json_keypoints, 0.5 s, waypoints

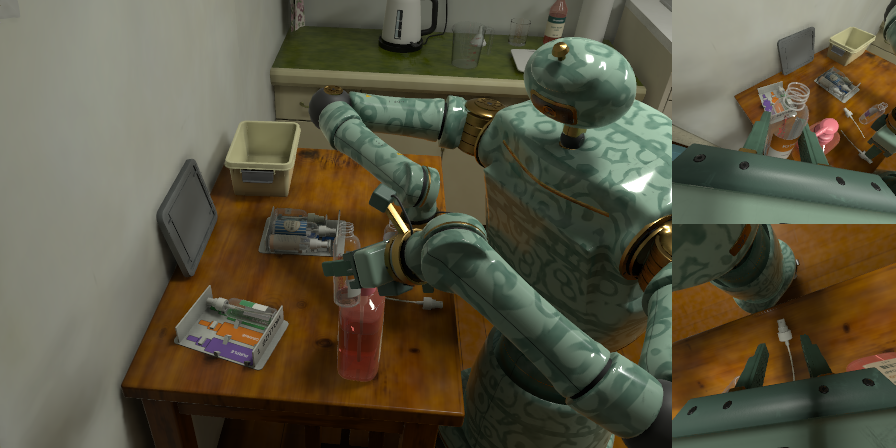R 339 -79 845, -18 12 -98, 61 80 -1, 46. L 587 35 1059, 30 -76 -57, -95 -23 -19, 37. Base. Camera 883 604 1618, -36 -71 -60, -90 44 1
{"right": {"points": [360.9, -93.7, 962.3, 319.5, -105.4, 845.6, 359.2, -53.2, 844.7]}, "left": {"points": [550.6, 126.2, 1127.6, 559.6, 28.3, 1053.2, 613.6, 41.2, 1064.2]}, "base": [0.0, 0.0, 0.000]}

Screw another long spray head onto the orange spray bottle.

{"right": {"points": [359.9, -94.1, 954.6, 319.6, -107.0, 837.7, 357.3, -53.3, 837.2]}, "left": {"points": [548.5, 125.6, 1128.9, 561.3, 27.3, 1056.2, 611.6, 40.5, 1066.6]}}
